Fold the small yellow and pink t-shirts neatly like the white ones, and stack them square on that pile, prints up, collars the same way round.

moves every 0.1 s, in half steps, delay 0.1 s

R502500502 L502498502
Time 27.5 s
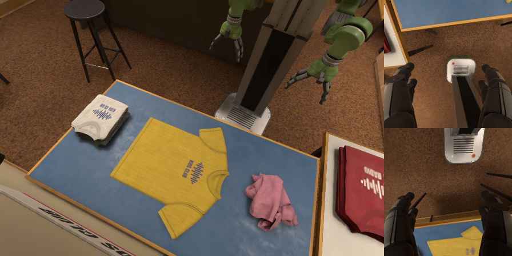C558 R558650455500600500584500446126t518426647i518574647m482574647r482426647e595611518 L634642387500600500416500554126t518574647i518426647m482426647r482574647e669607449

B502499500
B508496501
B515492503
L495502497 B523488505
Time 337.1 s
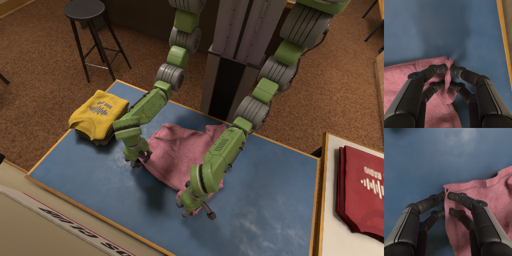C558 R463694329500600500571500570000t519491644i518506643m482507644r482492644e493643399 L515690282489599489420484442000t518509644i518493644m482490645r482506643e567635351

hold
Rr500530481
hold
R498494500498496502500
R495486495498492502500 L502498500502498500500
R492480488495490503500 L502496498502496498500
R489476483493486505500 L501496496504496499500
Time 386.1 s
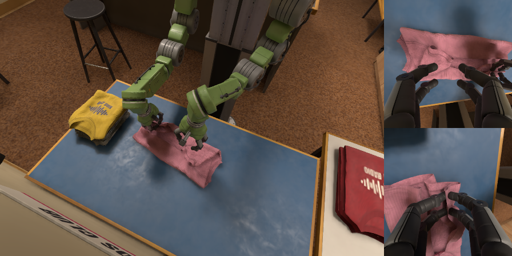C558 R474690374516595526552469580000t518492645i518507644m482507644r482492644e493635429 L513666338491599505414490550039t519528647i518472646m482472647r482527647e568627390

R488500508498500500500e497496505
R485500511496500501500e496496507
R485500511
R485500511498502502500
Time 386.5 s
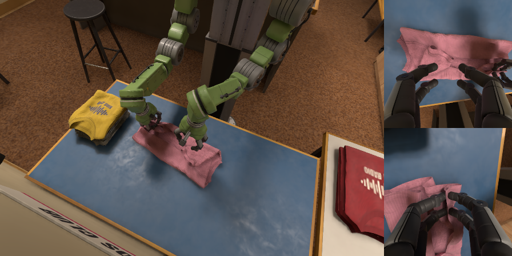C558 R472690375516595525552470580000t518492645i518507644m482507644r482492644e492635431 L513666338491599505414490550039t519528647i518472646m482472647r482527647e568626390

R488500510498502502500
R491500506
hold
R500498502
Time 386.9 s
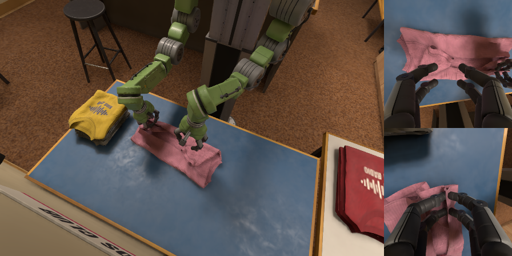C558 R469691376516596523553472580000t518492645i518507644m482507644r482492644e492636432 L513666338491599505414490550039t519528647i518472646m482472647r482527647e568626390

hold
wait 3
R502498502498498502500t500520489i500472483m500471482r500529482
R502496502493498505500t500519490i500474485m500473484r500528484
R502496502491498506500t500514493i500480490m500479489r500521489
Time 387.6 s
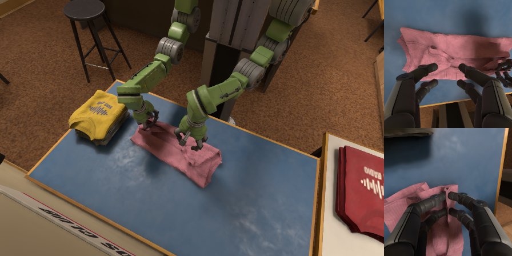C558 R469690377515596522553473581000t518492645i518507644m482507644r482492644e492636432 L513666338491599505414490550039t519528647i518472646m482472647r482527647e568626390

R504496503488498508500t500502499i500495498m500495498r500506498
R502498502486496509500t500494502i500506502m500506502r500495502
R501498504486496509500t500493502i500508503m500508502r500493502
R502498502486496507500t501490502i500513503m500512502r500489502
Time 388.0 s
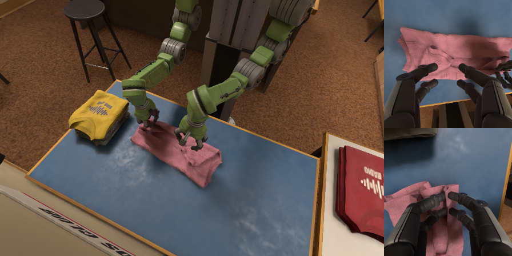C558 R469690376509599513552484584004t518489646i518509645m482510645r482490645e494639437 L513666338491599505414490550039t519528647i518472646m482472647r482527647e568626390

R502498502486498507500t500496500i500506501m500505501r500495501
R502498502486498509500t500495500i500506500m500506500r500494500
R502498502486496509500t500499500i500501500m500501500r500498500
R502500502486496509500t500497500i500503500m500503500r500496500
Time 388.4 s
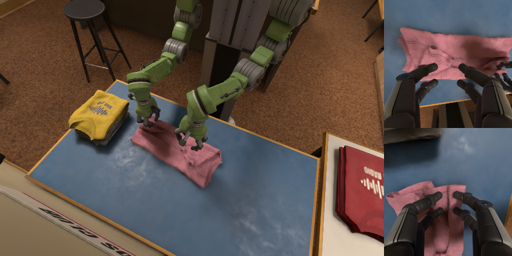C558 R469690376502600503551496586021t518481647i518518647m482518647r482482647e497644443 L513666338491599505414490550039t519528647i518472646m482472647r482527647e568626390

R502502502484496509500m500502500
R502510502483496511500
R502514500481496510500i500501500
R502512500484496507500
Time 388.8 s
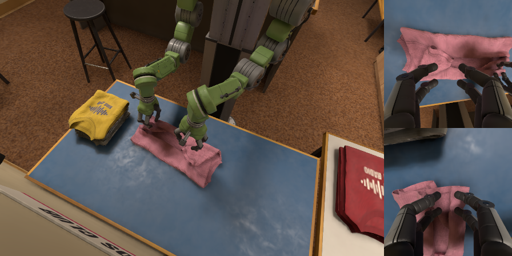C558 R468691376495599491548510587025t518479647i518520647m482520647r482479647e500648450 L513666338491599505414490550039t519528647i518472646m482472647r482527647e568626390

R502508500489498506500
hold
R502502502
hold
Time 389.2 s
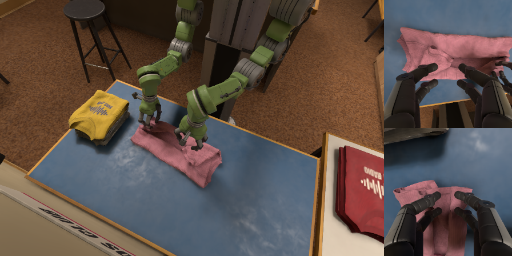C558 R468693376492598484547518587025t518479647i518521647m482521647r482479647e502650455 L513666338491599505414490550039t519528647i518472646m482472647r482527647e568626390

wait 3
R502500500
hold
R500502500
hold
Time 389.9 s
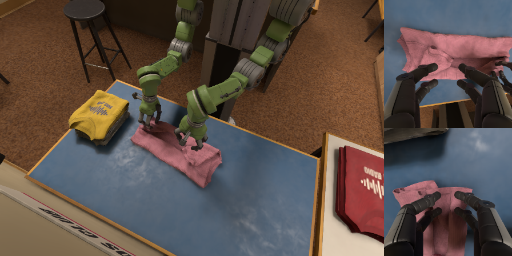C558 R468693376492598485547518587025t518479647i518521647m482521647r482479647e502651455 L513666338491599505414490550039t519528647i518472646m482472647r482527647e568626390

hold
R502500500
R502502500
hold
hold
